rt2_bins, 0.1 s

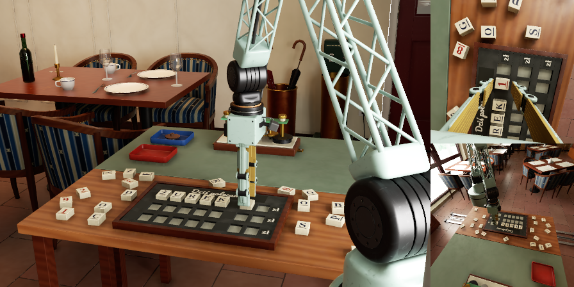R 417 -485 60, 0 0 -100, 1 100 0, 56. Base. Camera 79 854 690, 29 -90 -33, -95 -30 -2

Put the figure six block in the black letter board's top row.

0 141 130 130 129 128 112 174 128 128 128
